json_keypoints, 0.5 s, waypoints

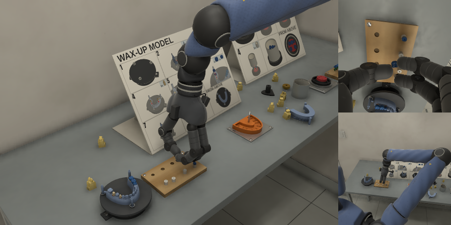R 594 3 60, -9 19 -98, -96 -28 3, 3, tips 0 -14 159, 15 13 161, -15 10 159. Base. Camera -37 364 658, 75 -39 -54, -47 -88 -1
{"arm": {"points": [604.5, -19.5, 177.7, 604.7, 6.1, 59.9, 582.6, -0.4, 60.7], "thumb": [0.0, -14.0, 158.7], "index": [15.2, 12.6, 160.8], "middle": [-15.2, 10.4, 159.4]}, "base": [0.0, 0.0, 0.000]}

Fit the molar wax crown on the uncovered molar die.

{"arm": {"points": [602.5, 60.6, 190.8, 589.0, 80.5, 72.8, 575.4, 65.3, 73.6], "thumb": [0.0, -13.0, 158.0], "index": [15.2, 10.5, 159.9], "middle": [-15.2, 10.6, 159.8]}}
